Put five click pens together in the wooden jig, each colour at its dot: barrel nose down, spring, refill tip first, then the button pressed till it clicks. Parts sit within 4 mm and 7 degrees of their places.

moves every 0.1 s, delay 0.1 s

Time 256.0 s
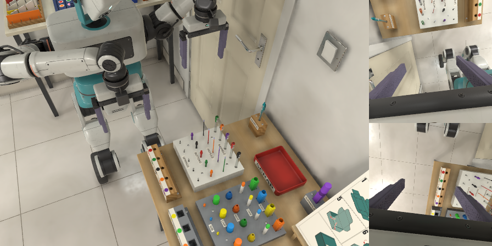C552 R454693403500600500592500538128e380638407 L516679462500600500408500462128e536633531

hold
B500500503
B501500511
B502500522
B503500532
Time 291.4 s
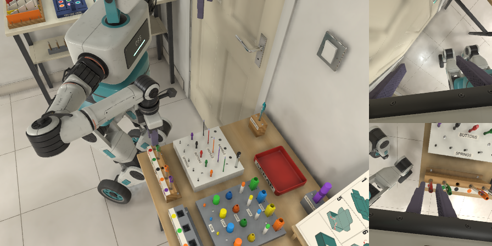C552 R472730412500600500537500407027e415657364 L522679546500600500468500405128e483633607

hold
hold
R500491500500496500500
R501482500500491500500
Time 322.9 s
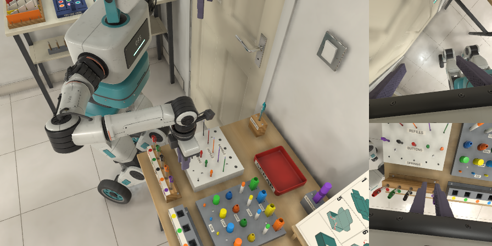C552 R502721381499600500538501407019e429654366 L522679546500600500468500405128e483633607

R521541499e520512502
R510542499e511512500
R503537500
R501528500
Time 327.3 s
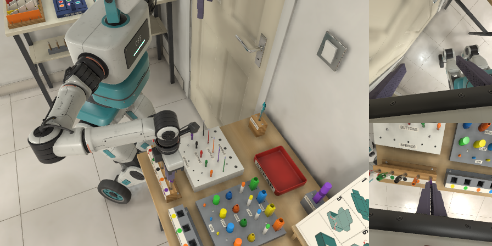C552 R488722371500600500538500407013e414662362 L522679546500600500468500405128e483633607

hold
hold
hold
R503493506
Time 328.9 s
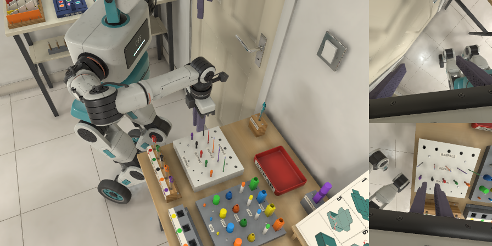C552 R513719421499600500538500407019e450644379 L522679546500600500468500405128e483633607

R514517528
R508519515
R504517505
R501511500
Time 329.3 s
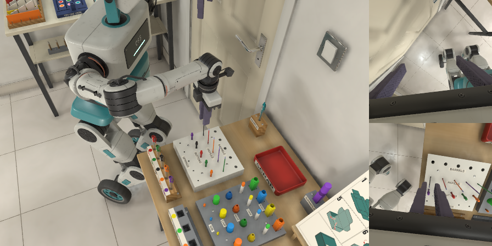C552 R519726431499600500538500407019e460646386 L522680546500600500468500405128e483633607

hold
hold
hold
hold
R500500500500500499481
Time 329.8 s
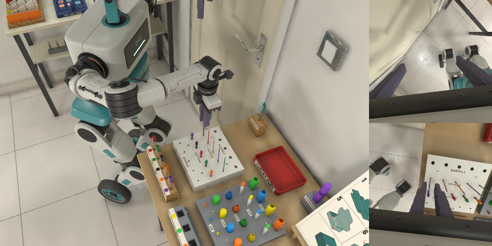C552 R519728431500600500538500407019e461647385 L522679546500600500468500405128e483633607

hold
R500500500500500500500
hold
hold
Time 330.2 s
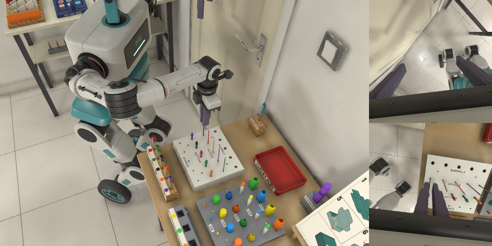C552 R519728431500600500538500407002e461647385 L522679546500600500468500405128e483633607

hold
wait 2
R500490500
R500478500
R500466500e494485505
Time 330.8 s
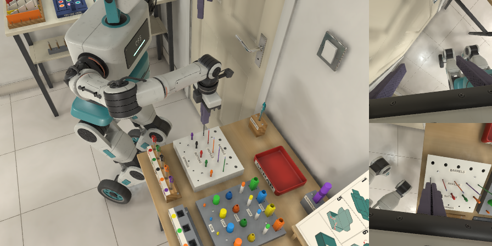C552 R519724431500600500538500407001e460646385 L522680546500600500468500405128e483633607

R499458500e493482506
R497453498e491482505
R494453494
R487459486
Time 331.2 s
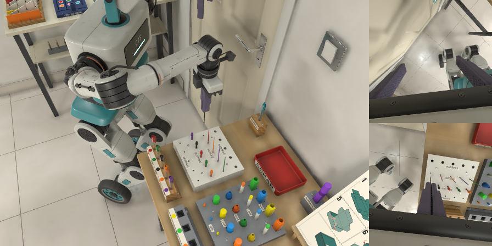C552 R518706431500600500538500407001e457639387 L522679546500600500468500405128e483633607

R478466478
R471479471
R467490467
R466497464e462509477
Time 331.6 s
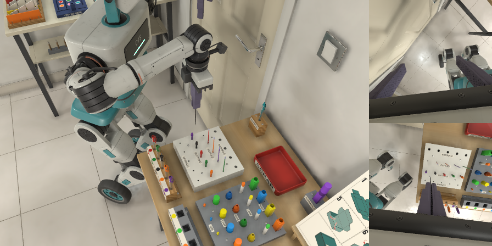C552 R507693420501600500538500407001e446636382 L522680546500600500468500405128e483633607

R465500464e462512479
R465500465e463516480
R466500465e464518482
R468501468e467519485
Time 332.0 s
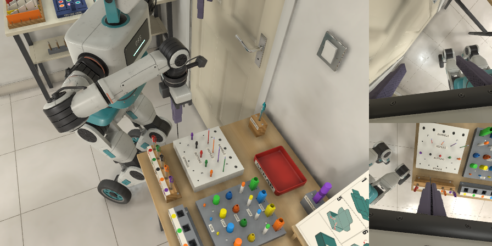C552 R492693404501600500538500407001e429642372 L522679546500600500468500405128e483633607

R472502472e472518489
R479505478
R486507485
R493506492
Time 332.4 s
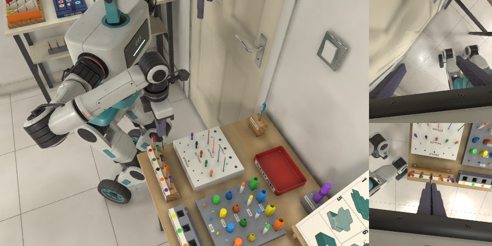C552 R481694393501600500538500407001e416651366 L522679546500600500468500405128e483633607

hold
hold
hold
R500510500
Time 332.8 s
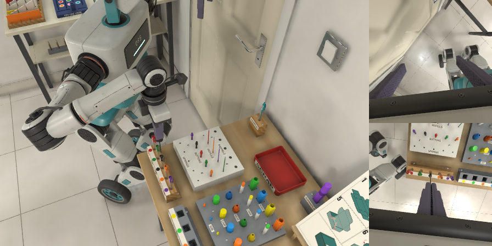C552 R480695392500600500538500407001e414652365 L522679546500600500468500405128e483633607

R500522500
R500534500
R500542500
R500542500
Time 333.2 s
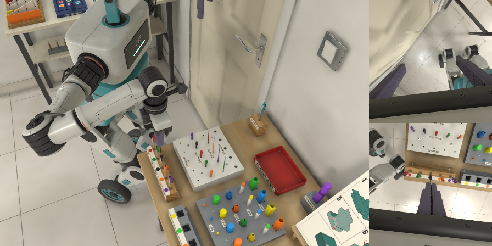C552 R480707392500600500538500407001e413656364 L522679546500600500468500405128e483633607

R499536500e494511497
R500527500
R500518500
R500509500
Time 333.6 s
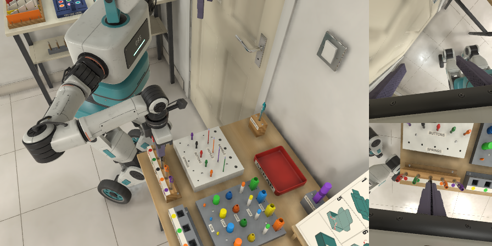C552 R480721392500600500538500407001e411662363 L522679546500600500468500405128e483633607

hold
hold
R500500500500500500518
hold
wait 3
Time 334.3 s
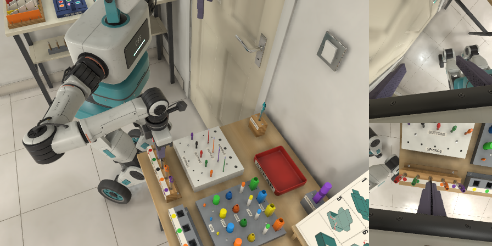C552 R480723392500600500538500407001e411663362 L522679546500600500468500405128e483633607

hold
hold
hold
R505493504
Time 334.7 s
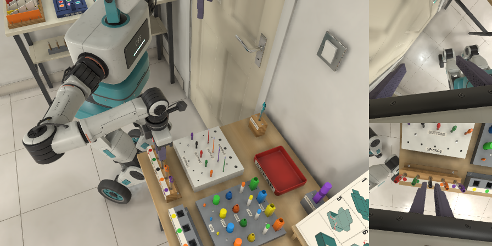C552 R480723392500600500538500407019e411663362 L522679546500600500468500405128e483633607

R512486509
R524489516
R534496523
R539500526e543477513
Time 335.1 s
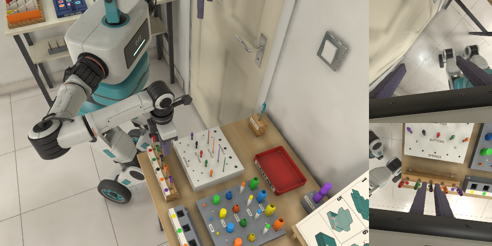C552 R485719396500600500538500407019e418658364 L522679546500600500468500405128e483633607

R541500528e545479517
R541500528e545484519
R541500528e543488521
R540501527
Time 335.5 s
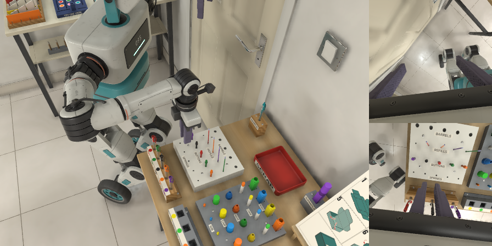C552 R503719408499600500538500407019e438649371 L522679546500600500468500405128e483633607

R538503526
R532510521
R524517516
R513519508
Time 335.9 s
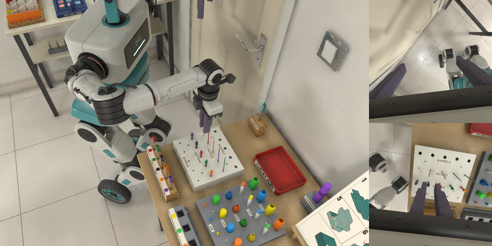C552 R519721419499600500538500407019e455647381 L522680546500600500468500405128e483633607

R504517502
R500510500
R500503500
hold
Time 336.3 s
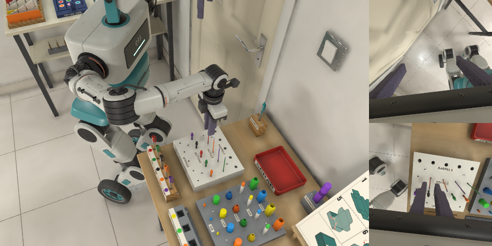C552 R523728421500600500538500407019e459650382 L522679546500600500468500405128e483633607

hold
R500500500500500500481
hold
hold
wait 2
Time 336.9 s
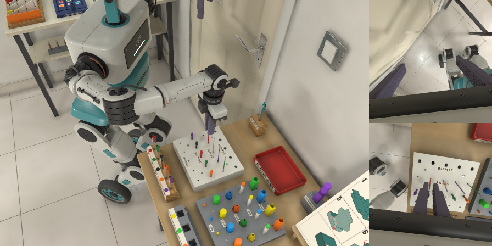C552 R523728421500600500538500407003e459650382 L522679546500600500468500405128e483633607

hold
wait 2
R500488500
R500475500
R500462500
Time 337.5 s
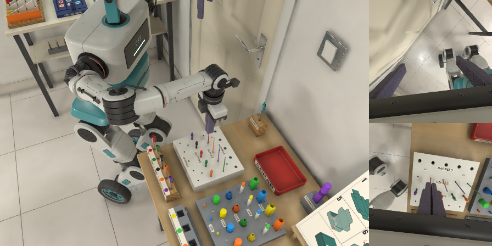C552 R523726421500600500538500407001e459649382 L522680546500600500468500405128e483633607

R499454499e494481507
R494449499e490478507
R487450498
R473459496
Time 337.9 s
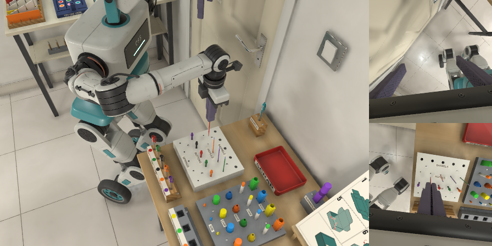C552 R522706421500600500538500407001e456641385 L522680546500600500468500405128e483633607

R460472493
R451485491
R447495491
R446500491e457507480
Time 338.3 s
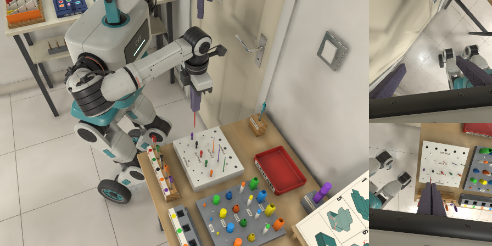C552 R506693418501600500538500407001e442638379 L522679546500600500468500405128e483633607

R447501491e458510482
R450501491e461514484
R455502492e466516487
R465506494e474515490
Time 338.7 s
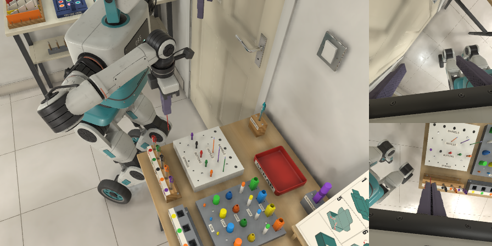C552 R483693414501600500538499407001e424643370 L522679546500600500468500405128e483633607

R476509496
R488507498
hold
hold
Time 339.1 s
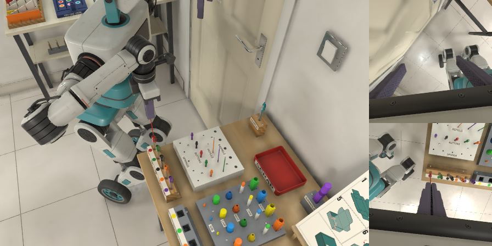C552 R472695412501600500538500407001e415648367 L522679546500600500468500405128e483633607

R500510500
R499522500
R500535500
R500542500
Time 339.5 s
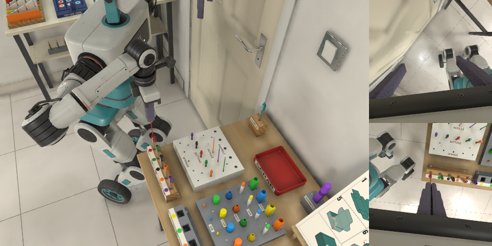C552 R472700412500600500538500407001e415650366 L522679546500600500468500405128e483633607

R500541500
R500536500e498511496
R500527500
R500518500
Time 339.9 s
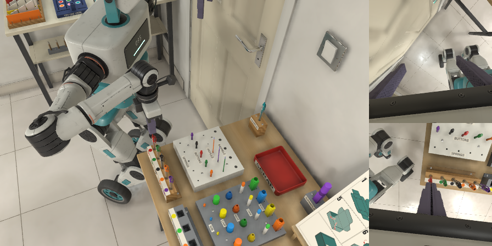C552 R472718412500600500538500407001e415657364 L522679546500600500468500405128e483633607

R500509500
hold
R500500500
hold
R500500500500500500518
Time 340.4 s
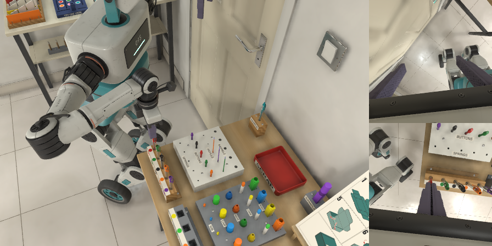C552 R472723412500600500538500407001e415658363 L522679546500600500468500405128e483633607

hold
hold
hold
hold
hold
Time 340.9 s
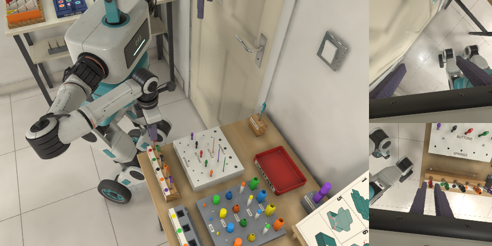C552 R471723412500600500538500407019e415658363 L522679546500600500468500405128e483633607

hold
hold
R507493500
R516486500
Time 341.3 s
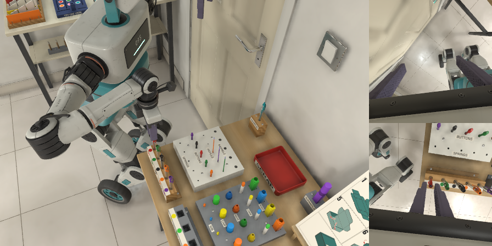C552 R472722412500600500538500407019e415658363 L522679546500600500468500405128e483633607

R531489499
R543496499e534482510
R550500499e539483513
R552500499e540488514
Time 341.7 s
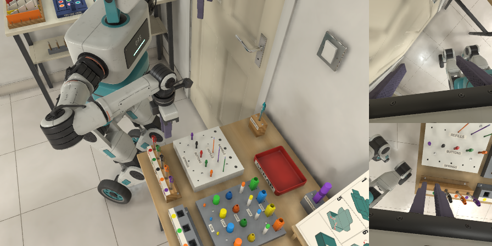C552 R487718412499600500538500407019e425652366 L522680546500600500468500405128e483633607

R552500498e539492515
R552501498e538495516
R552501499e538497518
R550503499
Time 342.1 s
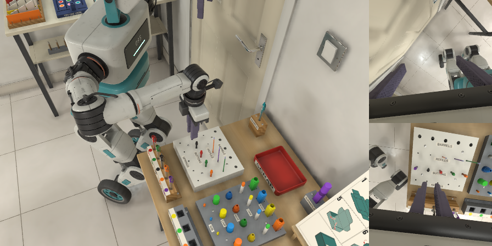C552 R510719411499600500538501407019e443648373 L522679546500600500468500405128e483633607

R542510499
R532517499
R518519499
R507518499
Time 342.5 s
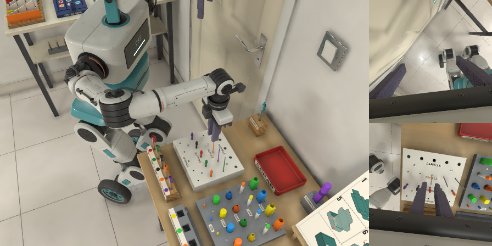C552 R526724411499600500538501407019e457650381 L522680546500600500468500405128e483633607

R501511499
hold
R500500500
hold
R500500500500500500481
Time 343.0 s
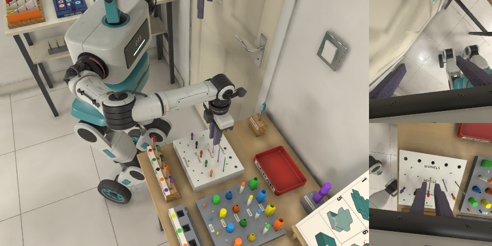C552 R527728411500600500538500407019e459652381 L522679546500600500468500405128e483633607

hold
hold
hold
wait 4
R500489500
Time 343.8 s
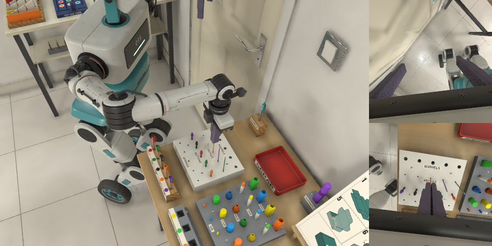C552 R527728411500600500538500407001e459652381 L522679546500600500468500405128e483633607

R500475500
R500461501
R499453500e496480508
R496449497e492479507
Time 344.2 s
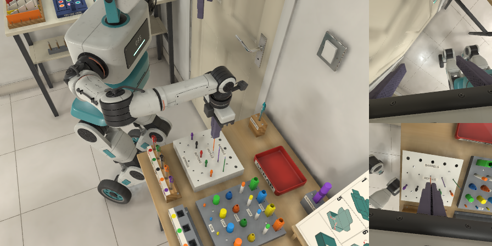C552 R527718411500600500538500407001e458649382 L522679546500600500468500405128e483633607

R489451492e488482503
R477460484
R466471477
R459485472
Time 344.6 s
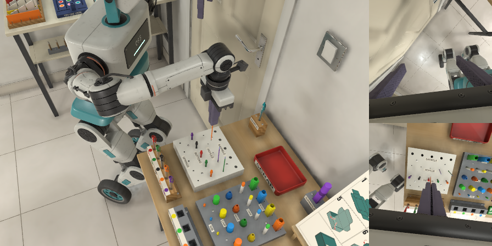C552 R522697407500600500538500407001e451641382 L522680546500600500468500405128e483633607

R456495470
R455500469
R455501469
R458501471e460514485
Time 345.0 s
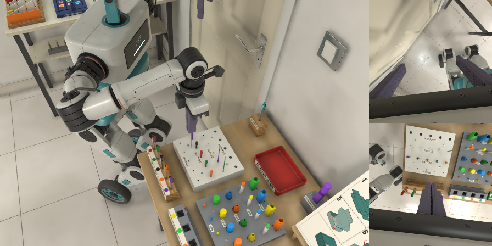C552 R503693394501600500538500407001e433644372 L522679546500600500468500405128e483633607

R463501475
R472505481
R481509486
R490507493
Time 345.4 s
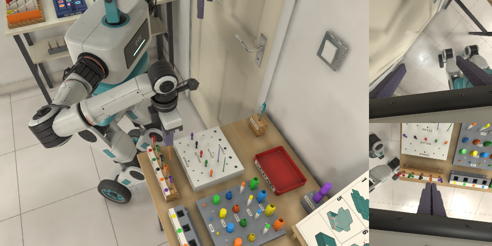C552 R487694383501600500538500407001e418651366 L522679546500600500468500405128e483633607

hold
hold
hold
R500510500
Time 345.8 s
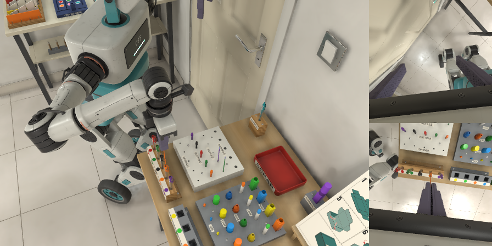C552 R484695382500600500538500407001e415653365 L522679546500600500468500405128e483633607

R500522500
R500534499
R500542499
R500542500
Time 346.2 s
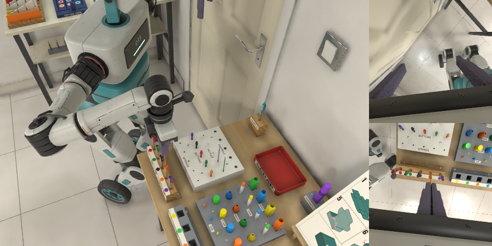C552 R484704381500600500538500407001e414657364 L522679546500600500468500405128e483633607

R500536500e495509498
R500527500
R500518500
R500509501
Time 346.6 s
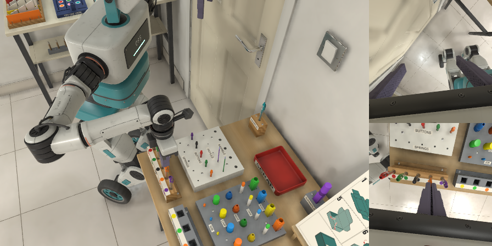C552 R484720381500600500538500407001e412662362 L522680546500600500468500405128e483633607

R500503500
hold
hold
R500499500500500500518
hold
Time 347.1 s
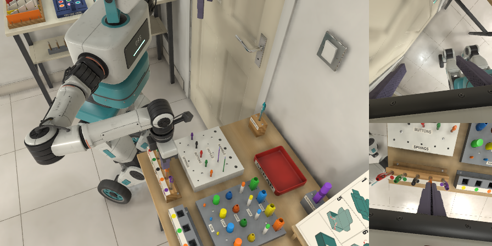C552 R484723381500600500538500407001e412663362 L522679546500600500468500405128e483633607

hold
hold
hold
hold
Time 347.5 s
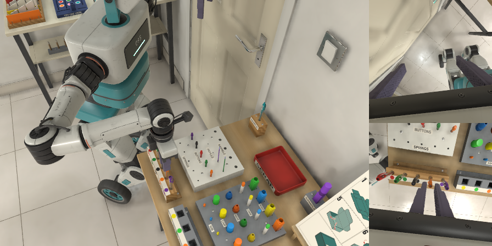C552 R484722381500600500538500407019e412663362 L522679546500600500468500405128e483633607

R505493503
R513487506
R526490510
R537496515
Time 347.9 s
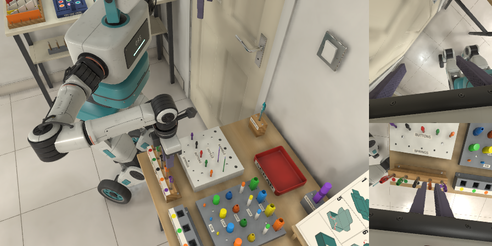C552 R488719383500600500538500407019e415661363 L522679546500600500468500405128e483633607

R543499517
R545500518
R546500518
R545500519e542489519
